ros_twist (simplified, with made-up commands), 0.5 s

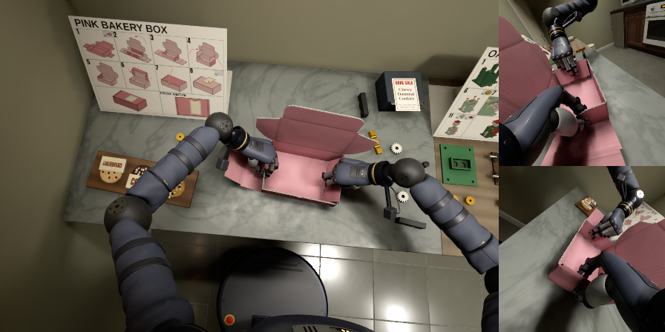R 458 -100 47, 1 6 -100, 12 99 6, 21, tips 15 32 123, 23 68 125, 6 68 124, -10 41 61, -21 39 57. L 472 119 48, -30 -16 -94, -4 99 -15, 0, tips 15 -39 124, 24 -52 125, 7 -52 125, -10 -43 56, -21 -42 51. Base. Camera 245 155 947, 26 1 -97, 10 -100 1

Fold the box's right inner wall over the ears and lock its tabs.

right_twist: {linear: {x: 0.002, y: 0.001, z: 0.000}, angular: {x: -0.19, y: 0.02, z: -0.01}}
right_gripper: {position: 0.007}
right_thumb: {thumb_x: 0.001, thumb_y: 0.002, thumb_z: -0.001}
right_index: {index_x: 0.000, index_y: 0.000, index_z: 0.000}
right_middle: {middle_x: 0.000, middle_y: 0.000, middle_z: 0.000}
right_ring: {ring_x: 0.000, ring_y: 0.000, ring_z: 0.000}
right_little: {little_x: 0.000, little_y: 0.000, little_z: 0.000}
left_twist: {linear: {x: 0.000, y: 0.000, z: 0.000}, angular: {x: 0.00, y: 0.00, z: 0.00}}
left_gripper: {position: 0.000}
left_thumb: {thumb_x: 0.000, thumb_y: 0.000, thumb_z: 0.000}
left_index: {index_x: 0.000, index_y: 0.000, index_z: 0.000}
left_middle: {middle_x: 0.000, middle_y: 0.000, middle_z: 0.000}
left_ring: {ring_x: 0.000, ring_y: 0.000, ring_z: 0.000}
left_little: {little_x: 0.000, little_y: 0.000, little_z: 0.000}
cmd_vel: {linear: {x: 0.000, y: 0.000}, angular: {z: 0.000}}
